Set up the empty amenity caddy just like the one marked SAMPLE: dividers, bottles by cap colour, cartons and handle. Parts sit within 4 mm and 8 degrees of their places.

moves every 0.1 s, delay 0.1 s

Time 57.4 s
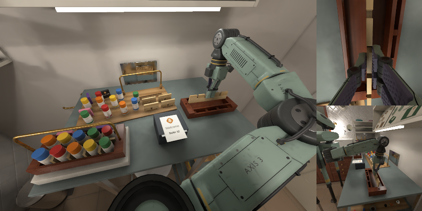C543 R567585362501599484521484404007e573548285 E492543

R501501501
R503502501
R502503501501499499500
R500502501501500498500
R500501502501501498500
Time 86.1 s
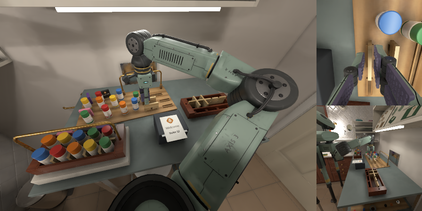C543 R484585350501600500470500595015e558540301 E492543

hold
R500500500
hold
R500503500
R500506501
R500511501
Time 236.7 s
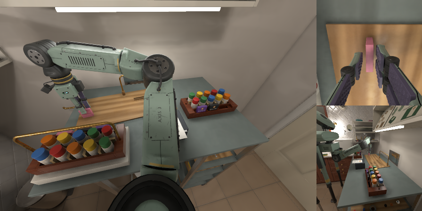C543 R410589340500600500470500596022e499541328 E492543

hold
hold
hold
hold
R500494500
R501487500
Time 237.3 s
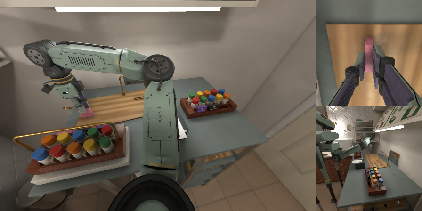C543 R410589340500600500470500596012e499540328 E492543

R505484500
R512484501
R525487502e523492494
R538490501e536493493
R549492502501500500500e546496491
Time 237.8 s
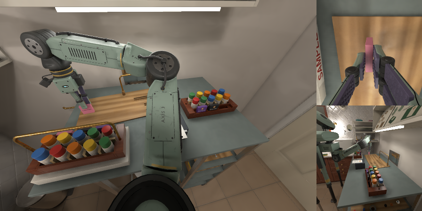C543 R418582340500600500470500596012e509537326 E492543

R554493502e550499488
R557493502501501500500e552501485
R555492502e549503483
R556492502501501500500e547504480
R556492502501501500500e545506478
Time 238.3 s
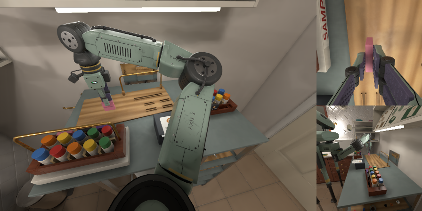C543 R447577341499600503471497596012e536538317 E492543

R555492502501501499500e542507477
R556492502501501499500e540509475
R555492502e537510474
R556491503501501500500
R555492503501502500500
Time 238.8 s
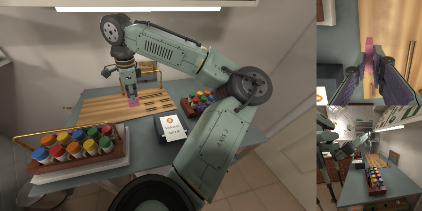C543 R477573342498600505473494596012e558543303 E492543

R556492502e531504465
R555493502500501499500e526496461
R557493502501501499500e524501463
R556493502e521502464
R556494503501501500500e517498462
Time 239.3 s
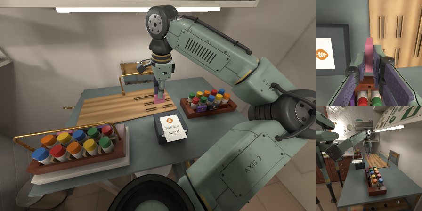C543 R508569344498600507475492597012e572545283 E492543

R555495503501501500500e514499465
R554496502502501500500e511497466
R555497502e509499469
R557498502501501499500e509506476
R556500503501501500500e506503478
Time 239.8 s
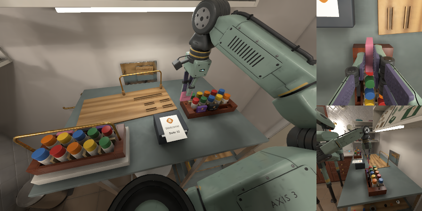C543 R538566345498600510477490597012e579546266 E492543

R555502504502501500500e504498477
R555503503502502500500e504502482
R555505503e505508489
R555510504502501499500e505510493
R553513504502501499500
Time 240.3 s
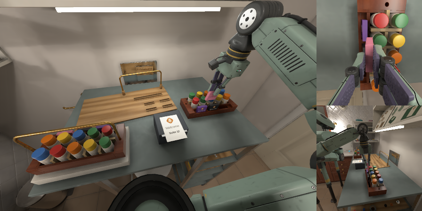C543 R568568346497599512479487597012e581548258 E492543

R544517504
R532520504e504511499
R518520503e502503495
R507515501e500497492
R501508500e499495494
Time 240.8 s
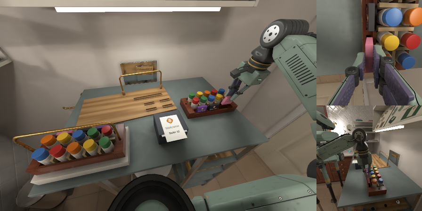C543 R586578348497599513480486597012e583552256 E492543

hold
hold
hold
R500502501
R500505501499500500500
R500508502
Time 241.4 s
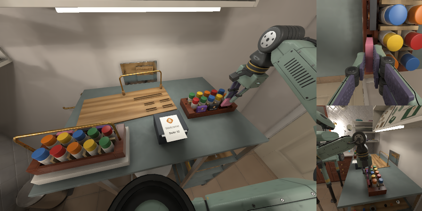C543 R586580348497599514480486597012e583552256 E492543

R499509502
R499507502
R500504502
R500505503498500500500
R499508502497500500500
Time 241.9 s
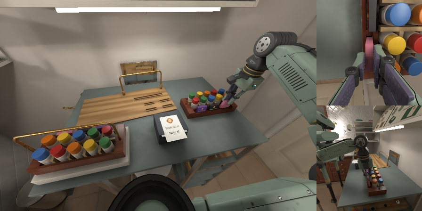C543 R586583349497599512480487597012e583554257 E492543

R499510501497500499500
R500510501497500499500
R500507501497500500500
R500505501498500500500
hold
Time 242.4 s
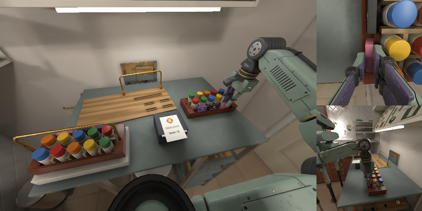C543 R586588350498600507480493598012e583555260 E492543

hold
hold
R500500499500500500504
hold
R500500499
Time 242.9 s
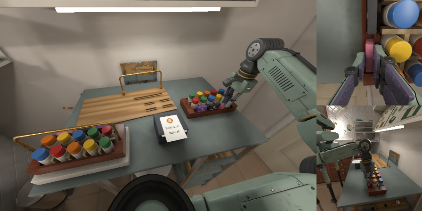C543 R586588350498600506480493598016e583555260 E492543

hold
hold
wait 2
R500494500e498493500
R500487500
R500479500
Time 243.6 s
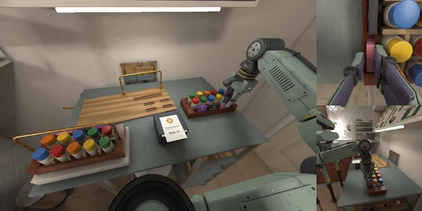C543 R586587350498600506480493598016e582552260 E492543

R497477501
R487480504
R475487508502500500500
R462492513506499502500e498496502
R453493516509499503506e499499500
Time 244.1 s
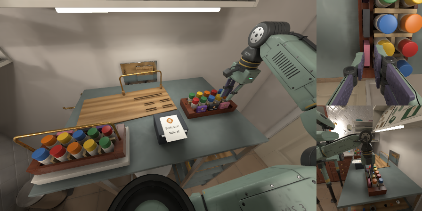C543 R578577352498600509480491597016e581549262 E492543

R450493517511499503500e500501502
R447493519512498504500e501504502
R447493518512498504500e501504504
R447493518512498504500e500503507
R446492519512499504500e498501510
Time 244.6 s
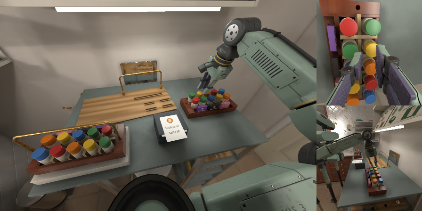C543 R551573361492595529478470593022e580549265 E492543

R447493518511499504500e497500512
R447493518511498503500e496499514
R446493519512498503500e494497518
R446494519511498503500e493496518
R447494518511499504500e492495519
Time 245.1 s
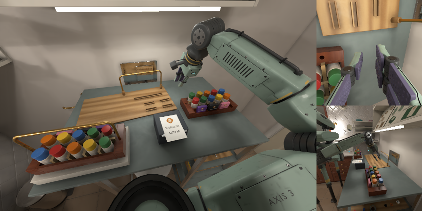C543 R522569371486587547478451584022e577547273 E492543

R447494518512499504500e491498522
R447493518513498503500e491508530
R447493519513498503500e489509532
R448493519513499503500e485500529
R452494517510499503500e483495527
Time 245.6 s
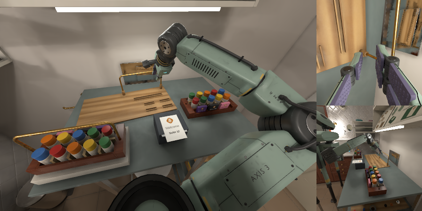C543 R493566381480573565479432570022e571547288 E492543

R459495514507499502500e483506532
R471499512e486510528
R484503509502500500500
R494502505
hold
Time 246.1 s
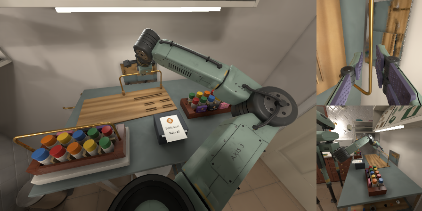C543 R476565388478567571480426564022e564549299 E492543

hold
hold
hold
R499502503499500500500
R497505507498501500500
R496509511
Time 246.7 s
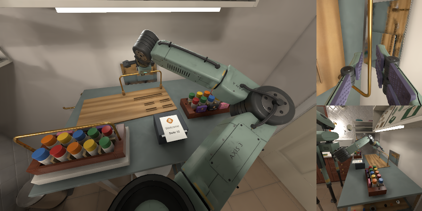C543 R476566389478567570480426564022e563550301 E492543

R496512513
R497511512
R497508508
R499504504
hold
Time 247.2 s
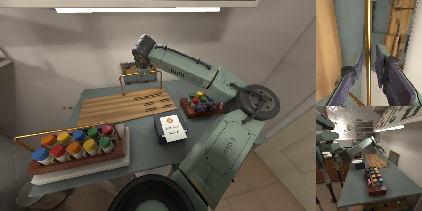C543 R474571394478568570480427565022e561552304 E492543

hold
R500500500500500500478
hold
hold
hold
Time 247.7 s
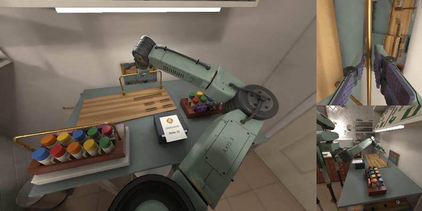C543 R474571394479568570480427565009e561552304 E492543

hold
hold
hold
hold
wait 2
R500493500e499494498
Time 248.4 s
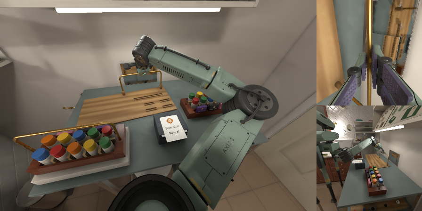C543 R474571394479568570480427565007e561552304 E492543

R500486500
R500478500
R501474499
R508477497
R518484493e509496487
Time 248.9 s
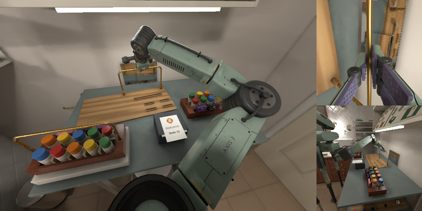C543 R475562394478568570480427565007e560548303 E492543

R533489489e519501477
R543491484500501500500e525507471
R550491482e527510467
R552491481500502500500e526512466
R552492481e523513466
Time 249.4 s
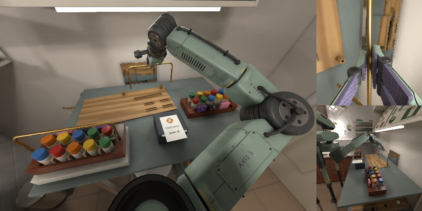C543 R495556387479568570481426565007e572551288 E492543

R553492481500502500500e521514465
R554491481e518513466
R554492481500502500500e516514468
R554493481e514514468
R553493481500502500500
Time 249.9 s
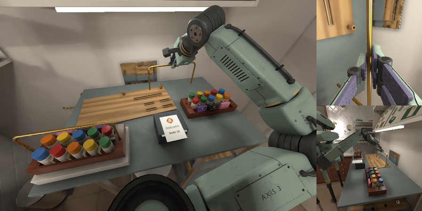C543 R524551376481567572483426565007e582559270 E492543

R553493481
R552493482500502500500e507511475
R552493482500502500500e506510474
R552495481500502500500e505511475
R545502483500502500500e504513479
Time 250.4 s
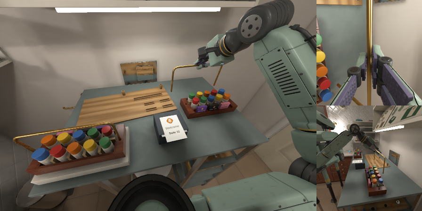C543 R552548366483567572485426565007e586566256 E492543

R537511486500502500500e504516482
R524522491e503520485
R515530494500501499500e503523486
R507527497e501519491
R501516499
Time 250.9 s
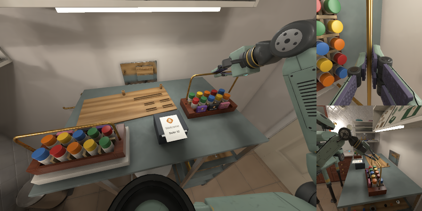C543 R567558360485567573486426565007e587577248 E492543

R499508500
hold
hold
hold
R500503500
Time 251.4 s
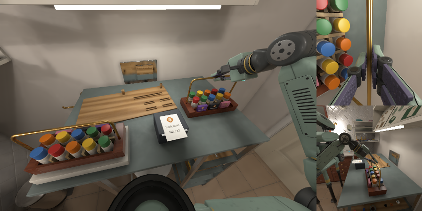C543 R567559360485567573486426566007e588576247 E492543

R501506500501500501500
R501506500
R501505500
R500505500
R500506499
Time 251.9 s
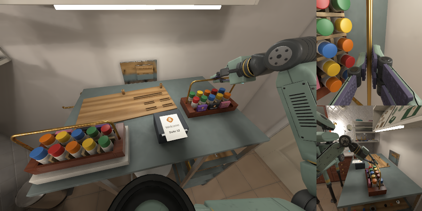C543 R567562360485566573487425565007e588580247 E492543

R500504499
hold
R499500500
hold
R500501500
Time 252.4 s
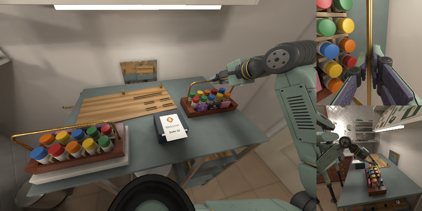C543 R567564360485566573487425565007e588580246 E492543

R500506500
R500511500
R500512500
R500510500
hold
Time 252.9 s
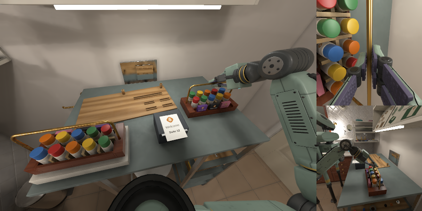C543 R567568360485566573487425565007e587584246 E492543

R500501500
hold
hold
R501501500500501500513
hold
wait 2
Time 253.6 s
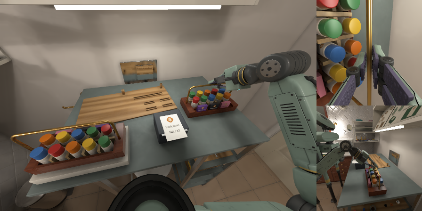C543 R567569360485566574487425565016e587585245 E492543

hold
hold
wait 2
R500496496e500494496
R501492491
R503490485
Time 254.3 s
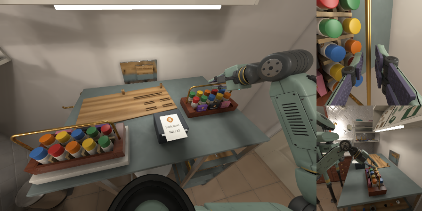C543 R567567358485566574487425565020e588583244 E492543

R505490481500499500505
R505493477
R505497475500500500518
R505499474e497503478
R506499473499500500523e497504479
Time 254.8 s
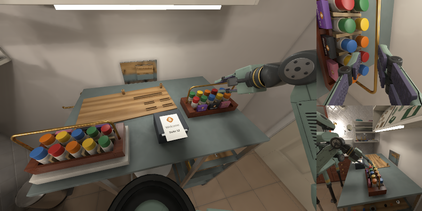C543 R570564346485566574487425565035e587585235 E492543

R506499474e497506482
R506499475500500500527e496505481
R504498480500500500500e497504486
R503499485e498505491
R502500492e499503496
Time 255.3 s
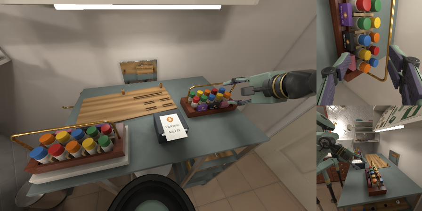C543 R573562334485566574487425565070e585587226 E492543

Re499498496
hold
hold
hold
hold
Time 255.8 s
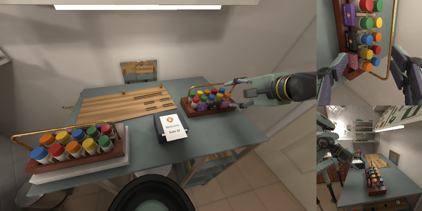C543 R573563333485566573487425565070e585587225 E492543

hold
hold
hold
hold
hold
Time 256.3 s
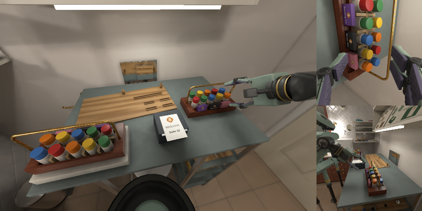C543 R573563334485566573487425565070e585587225 E492543

hold
hold
hold
hold
hold
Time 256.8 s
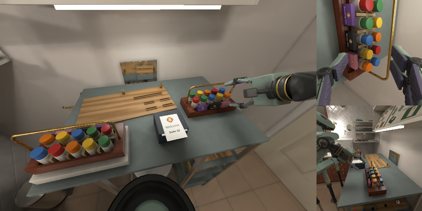C543 R573563334485566573487425565070e585587225 E492543

done
